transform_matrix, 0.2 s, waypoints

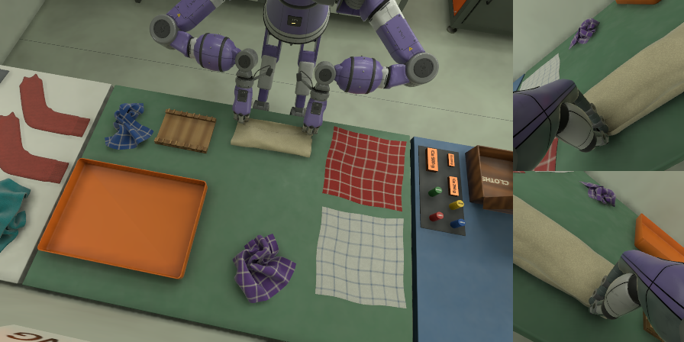R 401 -117 22, 0 0 -100, 100 0 0, 0, tips 14 39 125, 21 49 125, 4 49 125, -13 47 122. L 402 116 21, 0 0 -100, -100 0 0, 0, tips 16 -37 125, 22 -49 125, 4 -47 126, -12 -47 122. Base. Camera 992 16 971, -37 -5 -93, -18 98 2
right matrix: 0.002 1.000 -0.003 0.401 1.000 -0.002 -0.001 -0.117 -0.001 -0.003 -1.000 0.022; gripper: 0.000; thumb: 0.014 0.039 0.125; index: 0.021 0.049 0.125; middle: 0.004 0.049 0.125; ring: -0.013 0.047 0.122
left matrix: -0.004 -1.000 0.005 0.402 -1.000 0.004 0.000 0.116 0.000 -0.005 -1.000 0.021; gripper: 0.000; thumb: 0.016 -0.037 0.125; index: 0.022 -0.049 0.125; middle: 0.004 -0.047 0.126; ring: -0.012 -0.047 0.122
base: 0.000 0.000 0.000

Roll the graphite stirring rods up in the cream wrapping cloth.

right matrix: 0.002 1.000 -0.004 0.401 1.000 -0.002 -0.002 -0.118 -0.002 -0.004 -1.000 0.022; thumb: 0.016 0.052 0.121; index: 0.020 0.042 0.122; middle: 0.004 0.047 0.124; ring: -0.013 0.048 0.122
left matrix: -0.005 -1.000 0.005 0.402 -1.000 0.005 0.000 0.116 0.000 -0.005 -1.000 0.021; thumb: 0.016 -0.048 0.121; index: 0.021 -0.042 0.123; middle: 0.004 -0.044 0.124
